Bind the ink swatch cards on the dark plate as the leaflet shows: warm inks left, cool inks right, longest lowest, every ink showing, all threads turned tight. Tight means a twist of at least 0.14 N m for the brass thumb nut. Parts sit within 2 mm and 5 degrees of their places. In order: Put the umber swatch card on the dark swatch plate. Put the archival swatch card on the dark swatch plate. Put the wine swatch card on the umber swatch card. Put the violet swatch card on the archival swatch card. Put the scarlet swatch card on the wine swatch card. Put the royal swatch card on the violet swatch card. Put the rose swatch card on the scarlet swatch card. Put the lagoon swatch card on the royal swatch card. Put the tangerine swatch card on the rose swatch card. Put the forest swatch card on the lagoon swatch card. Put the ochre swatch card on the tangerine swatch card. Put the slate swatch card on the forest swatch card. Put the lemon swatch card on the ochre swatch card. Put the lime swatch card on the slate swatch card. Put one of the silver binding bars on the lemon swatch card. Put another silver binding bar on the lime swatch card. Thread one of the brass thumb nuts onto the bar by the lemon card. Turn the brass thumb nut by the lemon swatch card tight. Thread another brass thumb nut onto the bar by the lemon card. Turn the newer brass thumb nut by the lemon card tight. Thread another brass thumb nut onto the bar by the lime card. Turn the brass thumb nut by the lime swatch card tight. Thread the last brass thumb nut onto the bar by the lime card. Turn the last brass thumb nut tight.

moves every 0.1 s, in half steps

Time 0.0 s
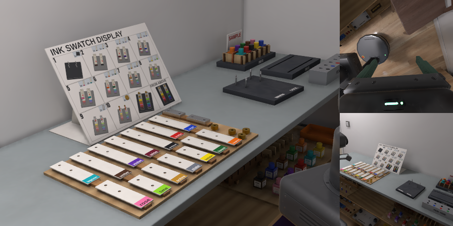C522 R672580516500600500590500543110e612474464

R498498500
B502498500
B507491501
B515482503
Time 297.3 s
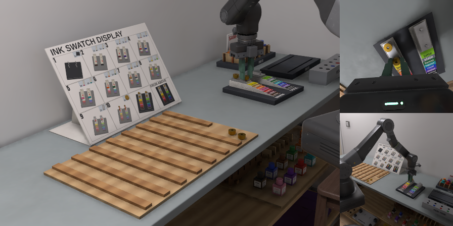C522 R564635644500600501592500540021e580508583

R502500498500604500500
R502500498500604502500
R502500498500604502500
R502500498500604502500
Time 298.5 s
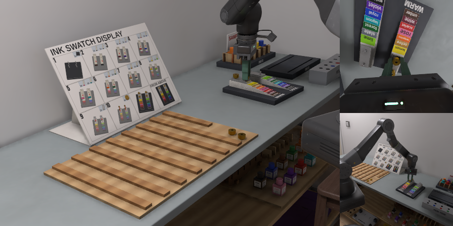C522 R564635644500600500456500410021e580508583

R502500498500582500510
R502500498500540500506
hold
hold
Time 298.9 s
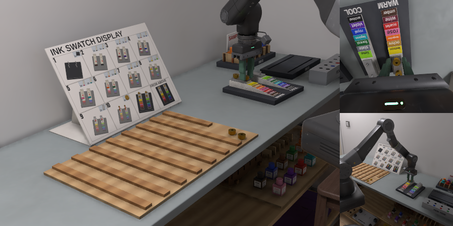C522 R564635644500600500426500433031e580509583

R498498500500474500500
R498498500500430500500
R500498498500400500500
R502498498500390500500
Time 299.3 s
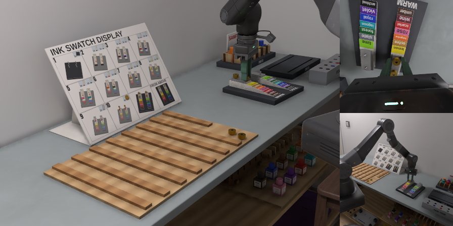C522 R564635644500600500462500408027e580509583

R500498498500388500500
R500498498500388500500
R500498498500388500500
R500498498500390500500
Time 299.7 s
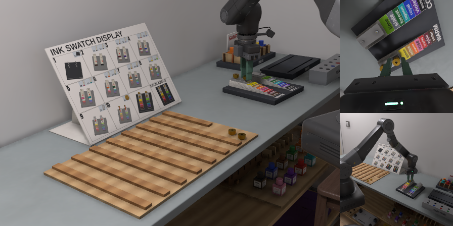C522 R564635644500600500543500410027e580509583

R500498500500390500500
R500498498500388500500
R502498498500388500500
R502498498500388500500
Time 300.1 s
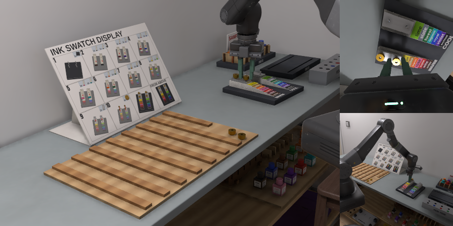C522 R564635644500600500596500471027e580509583

R500498498500390500500
R500500498500390500500
R500500498502388500500
R500498498502388500500
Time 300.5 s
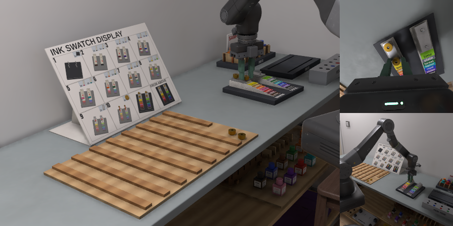C522 R564635644500600500586500551027e580509583

R500496498500388500500
R500498500500388500500
R502500500500390500500
R502498498500390500500
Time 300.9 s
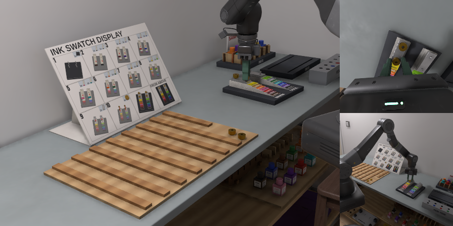C522 R564635644499600500520500598027e580509583

R500498498502388500500
R500498498502388500500
R500498498500388498500
R500498498500390500500
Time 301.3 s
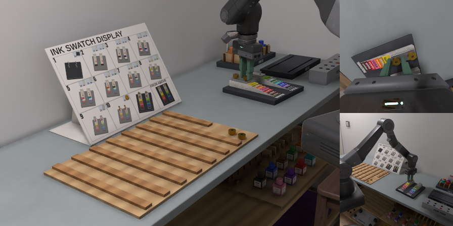C522 R564635644500600500440500580027e580509583

R500498498500390500500
R502498498502388500500
R500498498502388500500
R500498498500390500500
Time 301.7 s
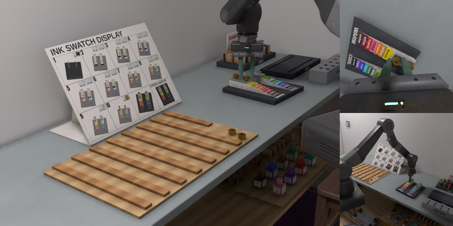C522 R564635644500600500402500520027e580508583

R500498500500414500500
R500500500500458500500
hold
hold
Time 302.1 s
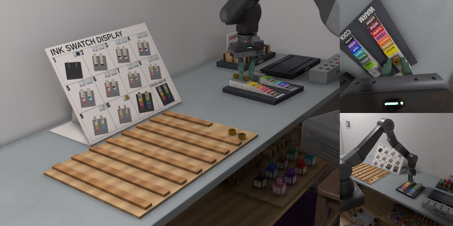C522 R564635644500600500404500471027e580509583

R500498498500500500500
hold
hold
R502498498500500500473
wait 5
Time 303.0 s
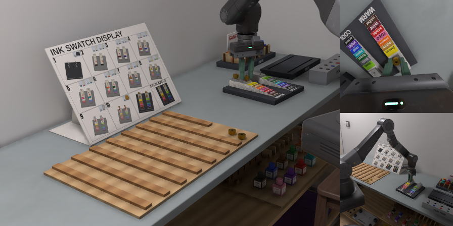C522 R564635644500600500404500471021e580509583

R500498498500524500500
R500498498500564500500
R500498498500594500500
R500498498500604500500
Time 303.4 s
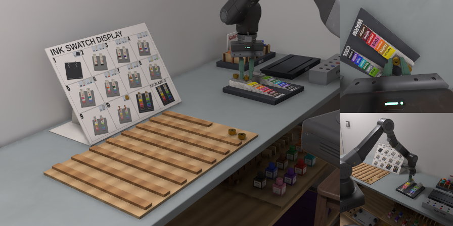C522 R564635644500600500401500512021e580509583

R500498498500604500500
R500498498500604500500
R500498498500604500500
R500498498500604500500
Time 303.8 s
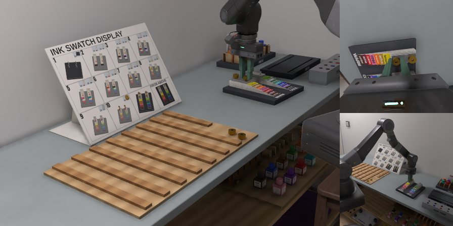C522 R564635644500600500438500578021e580509583

R500498498500604500500
R500500498500604500500
R500500498500604500500
R500500498500604500500
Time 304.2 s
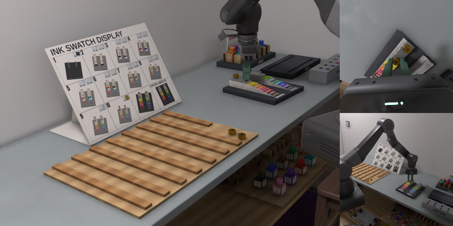C522 R564635644500600500511500599021e580509583

R500500498500604500500
R500500498500604500500
R500500498500604500500
R500500498500604500500
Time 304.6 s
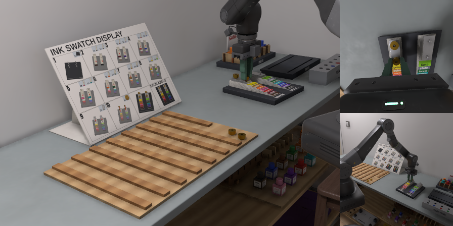C522 R564635644500600500571500571021e580509583

R500500498500604500500
R500500498500604500500
R500500498500604500500
R502500498500604500500
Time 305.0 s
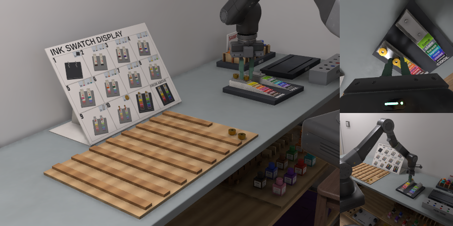C522 R564635644500600500600500491021e580509583

R502500498500604500500
R502500498500604500500
R500500498500604500500
R500500498500604500500
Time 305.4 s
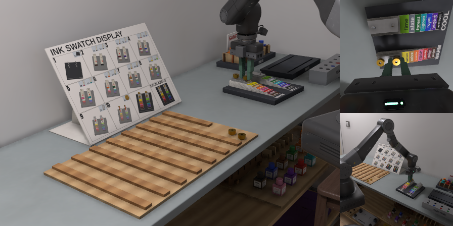C522 R564635644500600500564500424021e580509583

R500500498500604500500
R502500498500604500500
R502500498500604500500
R502500498500604500500
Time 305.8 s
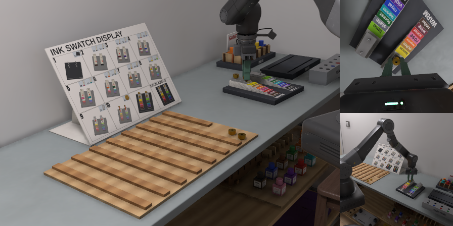C522 R564635644500600500492500400021e580509583

R502500498500604500500
R502500498500604500500
R502500498500580500510
R500500498500540500506
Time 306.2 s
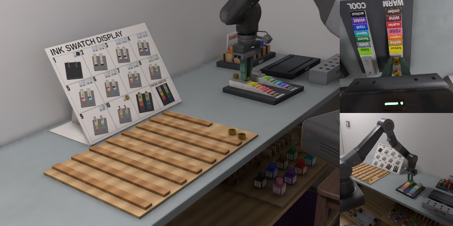C522 R564635644500600500433500426021e580509583

hold
hold
R502498500502476500500
R502498500502434500500
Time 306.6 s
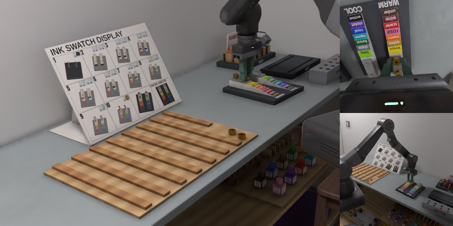C522 R564635644500600500430500429027e580509583

R500498498500406500500
R500498498500396500500
R500498498500396500500
R500498498500396500500
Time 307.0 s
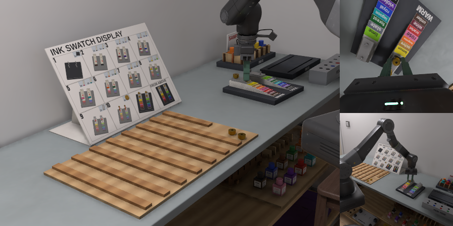C522 R564635644500600500487500401027e580509583

R500498500500396500500
R500498500500396500500
R500498498500396500500
R500498498500396500500
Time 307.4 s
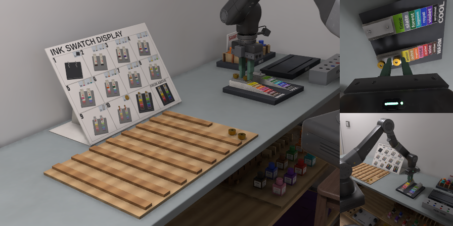C522 R564635645500600500560500420027e580509583

R500498498500396500500
R500500498500396500500
R502500498500396500500
R502498498500396500500
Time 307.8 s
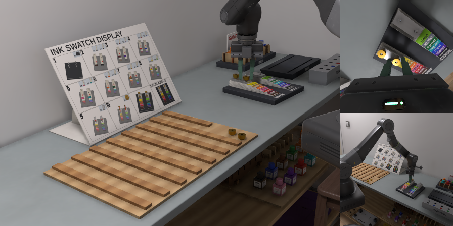C522 R564635644500600500600500495027e580509583

R500498498500396500500
R500498498500396500500
R500498498500396500500
R500498498502396500500
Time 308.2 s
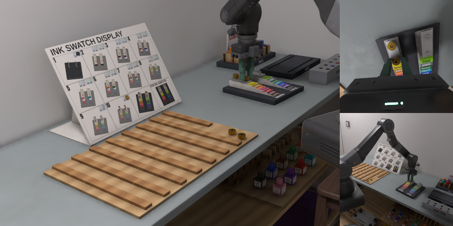C522 R564635644500600500574500567027e580509583

R500498498502396500500
R500500498500396500500
R500500500500396500500
R502498500500396500500
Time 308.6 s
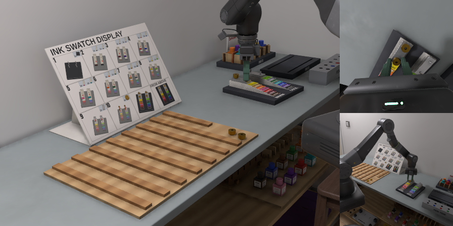C522 R564635644500600500506500600027e580509583

R502498498502396500500
R500498498502396500500
R500498498500396498500
R500498500500396498500
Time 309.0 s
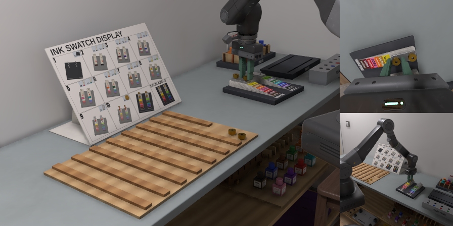C522 R564635644500600500434500575027e580509583

R500500498500396500500
R500498498500396502500
R502498498500396500500
R502498498502396500500
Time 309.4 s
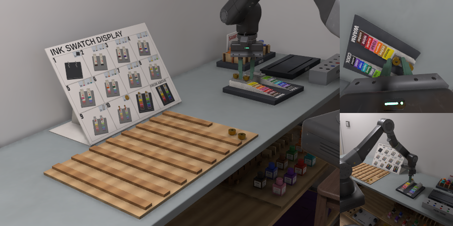C522 R564635644500600500401500516027e580509583

R500500498500420500500
R500498498500462500500
R500498498500490500500
R500498498
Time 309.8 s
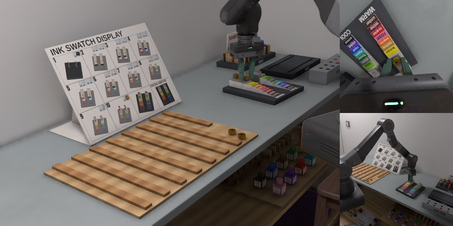C522 R564635644500600500405500470027e580509583

hold
R500498498500500500473
hold
hold
hold
